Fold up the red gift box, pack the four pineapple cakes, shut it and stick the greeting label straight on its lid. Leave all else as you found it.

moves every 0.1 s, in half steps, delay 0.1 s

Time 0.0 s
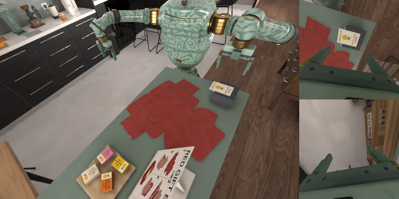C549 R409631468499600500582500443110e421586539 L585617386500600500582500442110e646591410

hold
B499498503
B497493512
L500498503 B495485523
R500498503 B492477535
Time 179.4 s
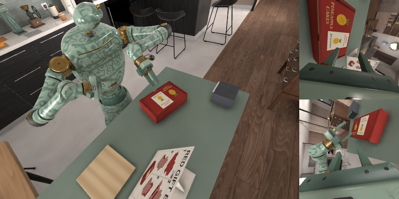C549 R445616376584536540496579439050e336634345 L488627388546564439539423449060e512595475

L465472547
hold
hold
L500500500
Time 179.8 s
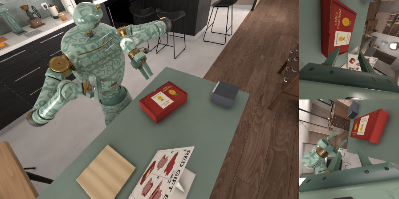C549 R445616376584536540496579439050e336633345 L484623394547564439539423449060e511590476

hold
hold
hold
hold
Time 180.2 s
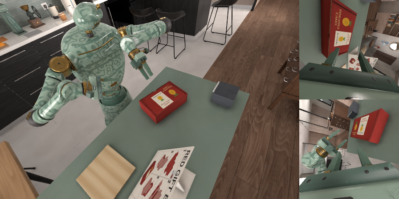C549 R445616376584536540496579438050e336633345 L484624394547564439539424449060e511590476

L499498501
hold
hold
hold
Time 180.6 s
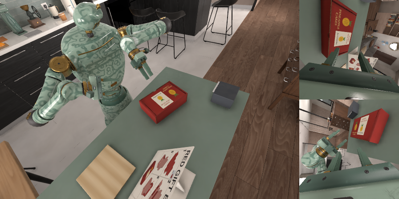C549 R445616376584536540496579438050e336633345 L484623394547564439539424449060e511590476

hold
hold
hold
hold
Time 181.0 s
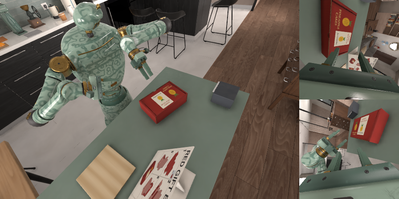C549 R445616376584536540496579438050e336633345 L484623394547564439539424449060e511590476

done
